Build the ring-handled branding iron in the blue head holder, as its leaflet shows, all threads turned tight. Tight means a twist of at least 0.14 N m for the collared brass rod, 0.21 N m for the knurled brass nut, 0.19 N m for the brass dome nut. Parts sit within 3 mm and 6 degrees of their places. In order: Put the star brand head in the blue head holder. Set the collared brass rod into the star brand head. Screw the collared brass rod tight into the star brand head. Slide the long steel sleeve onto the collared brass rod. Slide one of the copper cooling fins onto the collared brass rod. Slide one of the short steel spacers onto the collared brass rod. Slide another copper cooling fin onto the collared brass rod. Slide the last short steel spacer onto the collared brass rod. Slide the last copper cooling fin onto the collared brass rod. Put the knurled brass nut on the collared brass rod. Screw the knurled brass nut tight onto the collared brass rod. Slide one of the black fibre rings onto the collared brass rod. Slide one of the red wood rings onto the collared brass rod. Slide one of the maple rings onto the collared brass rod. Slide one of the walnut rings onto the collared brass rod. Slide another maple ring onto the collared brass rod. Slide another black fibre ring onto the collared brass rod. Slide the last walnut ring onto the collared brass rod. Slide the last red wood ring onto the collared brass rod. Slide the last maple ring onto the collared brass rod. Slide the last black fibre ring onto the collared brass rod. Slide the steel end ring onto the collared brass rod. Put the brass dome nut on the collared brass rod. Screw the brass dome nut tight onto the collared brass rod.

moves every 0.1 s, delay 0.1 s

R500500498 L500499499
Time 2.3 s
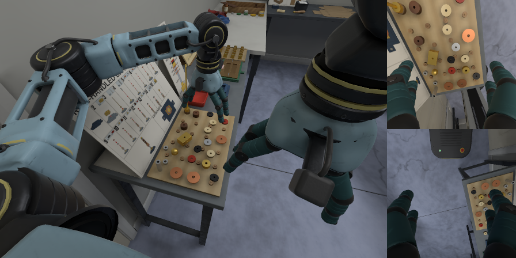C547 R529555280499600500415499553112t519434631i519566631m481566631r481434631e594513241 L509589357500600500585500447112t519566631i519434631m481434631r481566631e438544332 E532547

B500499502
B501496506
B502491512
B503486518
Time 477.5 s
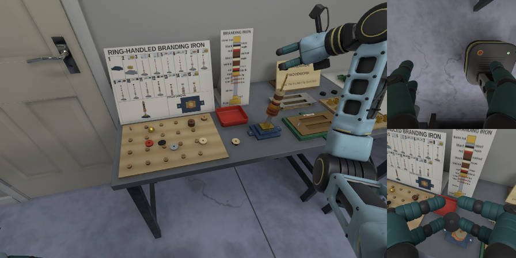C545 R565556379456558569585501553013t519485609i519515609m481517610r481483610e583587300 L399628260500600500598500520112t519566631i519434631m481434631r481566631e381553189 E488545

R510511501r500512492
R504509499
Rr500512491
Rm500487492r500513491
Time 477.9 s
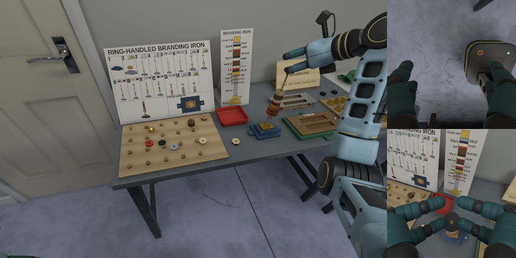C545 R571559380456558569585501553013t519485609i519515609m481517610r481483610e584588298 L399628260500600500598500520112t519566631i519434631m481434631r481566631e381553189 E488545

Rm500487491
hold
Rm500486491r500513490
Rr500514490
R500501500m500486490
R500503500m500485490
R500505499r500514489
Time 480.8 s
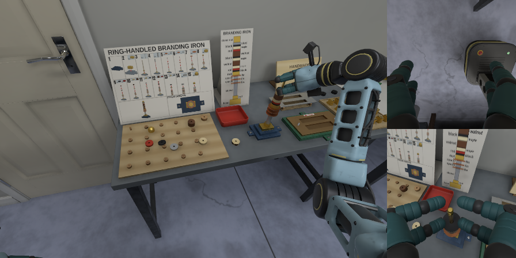C545 R572576380457558569585501553014t519485610i519515610m481517610r481483610e583599290 L399628260500600500598500520112t519566631i519434631m481434631r481566631e381553189 E488545

Rt500460518i500543519m500543519r500457519
Rt500462508i500539510m500539510r500461510
Rt500477501i500522502m500523502r500477502
Rt500490499i500512499m500512499r500488499
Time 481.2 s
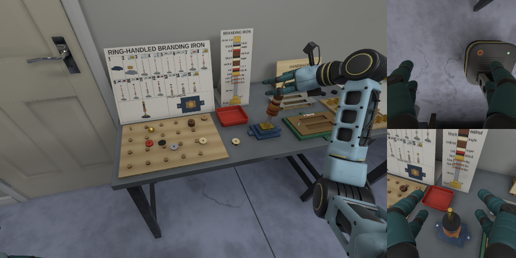C545 R572576380457558569585501553094t519444632i519554632m481554632r481446632e583599290 L399628260500600500598500520112t519566631i519434631m481434631r481566631e381553189 E488545

Ri500505499m500505499
hold
R503499494t500512500i500489500m500489500r500512500
R509498485r500512500
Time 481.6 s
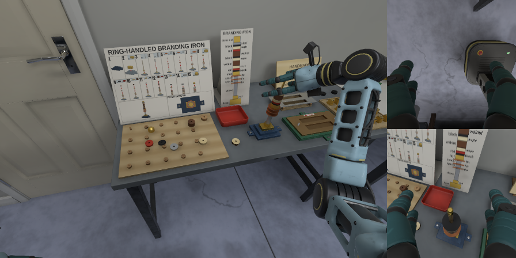C545 R572576380457558569585501553112t518434631i519565631m481565631r481434631e583599290 L399628260500600500598500520112t519566631i519434631m481434631r481566631e381553189 E488545

R514497475t500511499i500490499m500489499r500511499
R518496467t500510499i500491499m500490499r500510499
R509495461t500511500i500490500m500490500r500511500
R492493458500500500500t500512500i500489500m500488500r500512500e511511477
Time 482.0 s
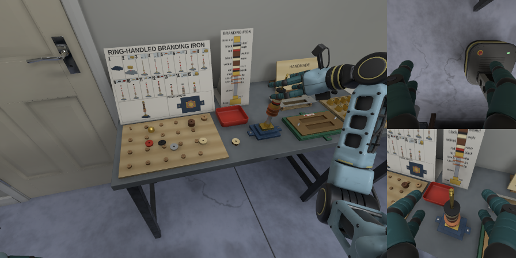C545 R575576375457558569585501552091t519447631i519554631m481554631r481446631e584601287 L399628260500600500598500520112t519566631i519434631m481434631r481566631e381553189 E488545

R471494460t500513500i500489500m500488500r500512500e516510473
R454497466t500512500i500489500m500489500r500512500e510509478
R444503479499495500500t500512500i500489500m500489500r500512500e499508489
R440509495500489501500t500505500i500489500m500488500r500511500
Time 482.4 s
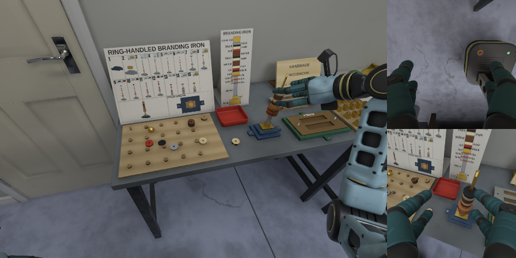C545 R569574361458557570586500551060t519464631i519540631m481539631r481462631e588605279 L399628261500600500598500520112t519566631i519434631m481434631r481566631e381553189 E488545

R440514509501484502500t500505500i500490500m500495500r500505500
R441517518501482502500i500495500m500495500r500505500
R442518522501482502500i500497499m500496499r500504499
R442518523501483501500t500508498i500488497m500486497r500513497
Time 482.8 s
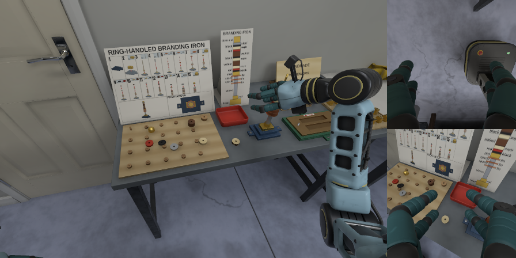C545 R548578362448557563577501563041t519472631i519529632m481530631r481471631e584606280 L399628261500600500598500520112t519566631i519434631m481434631r481566631e381553189 E488545

R442518523502483501500t500501500i500498500m500498500r500501500
R442519523502484501500
R442519523502484502500m500505501
R442519524502484502500t500498500
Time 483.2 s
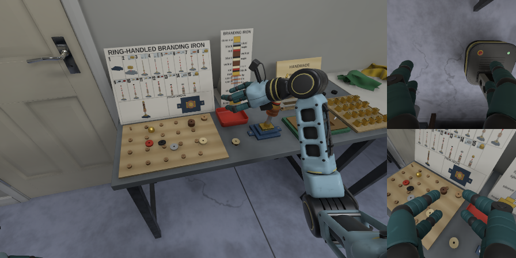C545 R531584369437556553565501576032t519476630i519524630m481523630r481477630e577605287 L399628260500600500598500520112t519566631i519434631m481434631r481566631e381553189 E488545

R442519524502484501500t500499500
R442518524502484501500
R444520523502484501500
R447524521502483501500
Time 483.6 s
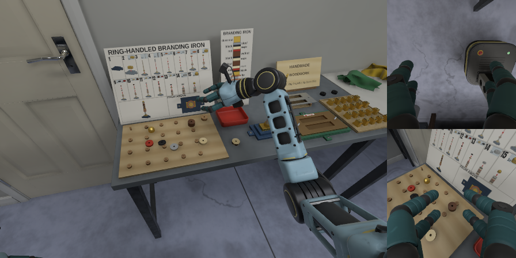C545 R509591379426555540548501588037t519473631i519527631m481527631r481473631e567601294 L399628260500600500598500520112t519566631i519434631m481434631r481566631e381553189 E488545

R456532518501486501500
R467540513
R479542508501497501500
R490537503
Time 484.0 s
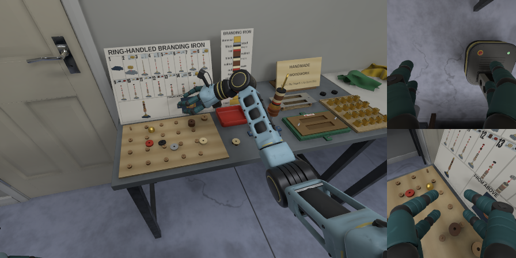C545 R494600385420554527533501594037t519473631i519527631m481527631r481473631e557595300 L399628260500600500598500520112t519566631i519434631m481434631r481566631e381553188 E488545

R497527501501500500500
hold
R500506499
hold
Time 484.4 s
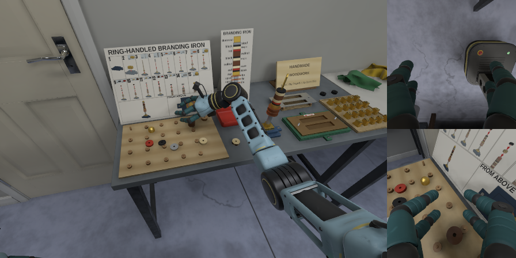C545 R491612386419553526531500595037t519473631i519527631m481527631r481473631e555596299 L399628260500600500598500520112t519566631i519434631m481434631r481566631e381553188 E488545

hold
hold
R509495498500502500500
R515492497500505500500
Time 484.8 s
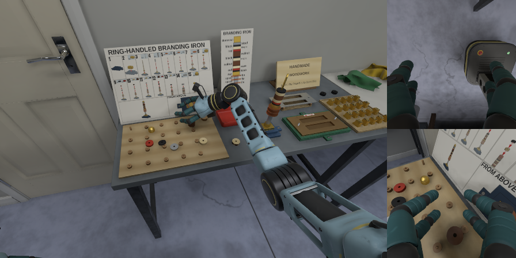C545 R490612386420553527532500595037t519473631i519527631m481527631r481473631e555597299 L399628260500600500598500520112t519566631i519434631m481434631r481566631e381553188 E488545

R517494497500512500500
R514499497500519500500
R510503497500525500500
R508505497500526501500
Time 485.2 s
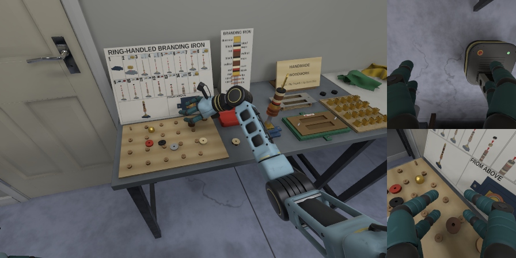C545 R495611386425554539546500589037t519473631i519527631m481527631r481473631e558601295 L399628260500600500598500520112t519566631i519434631m481434631r481566631e381553188 E488545

R507504498501523501500
R506503498501518501500
hold
hold
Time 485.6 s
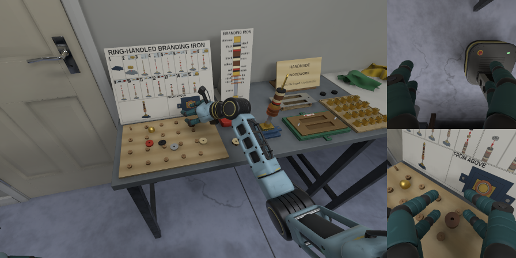C545 R498613386437553557567500574038t519473631i519527631m481527631r481473631e558608288 L399628260500600500598500520112t519566631i519434631m481434631r481566631e381553189 E488545

hold
hold
R501504500
R501510500
R501514499500501500500
